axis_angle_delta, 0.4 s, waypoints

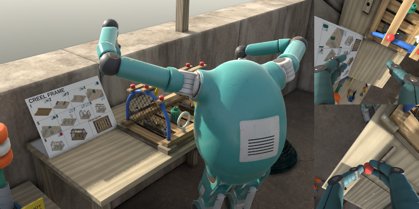R 443 -261 110, 0 1 -100, 31 95 1, 12, tips 0 -14 144, 12 14 146, -12 17 146. L 350 490 332, 0 0 -100, -63 -77 0, 93, tips 0 56 146, 12 -54 147, -12 -55 147. Base. Camera -1252 739 955, 86 -25 -44, -28 -96 0

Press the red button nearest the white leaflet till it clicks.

right position: -2.0 6.8 9.7; rotation: -0.34 0.90 0.29 0.7; gripper: 0.0; thumb: 0.0 1.4 -0.7; index: 0.0 -1.1 -0.4; middle: 0.0 -1.3 -0.5
left position: -0.9 5.7 0.3; rotation: -0.21 -0.17 -0.96 0.3; gripper: 10.0; thumb: 0.0 0.3 0.0; index: 0.0 -0.4 0.0; middle: 0.0 -0.4 0.0
base: 0.0 0.0 0.0
